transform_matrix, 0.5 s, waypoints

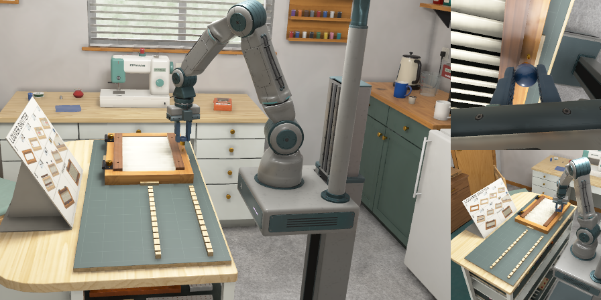R 351 -260 100, 0 1 -100, -97 -26 0, 28. Base. Camera 594 1550 708, -20 -92 -33, -98 20 6
matrix: 0.257 -0.966 -0.001 0.351 -0.966 -0.257 0.006 -0.260 -0.006 -0.001 -1.000 0.100; gripper: 0.028
base: 0.000 0.000 0.000

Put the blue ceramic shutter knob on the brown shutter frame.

matrix: 0.295 -0.955 0.002 0.349 -0.955 -0.295 0.002 -0.269 -0.001 -0.002 -1.000 0.093; gripper: 0.000
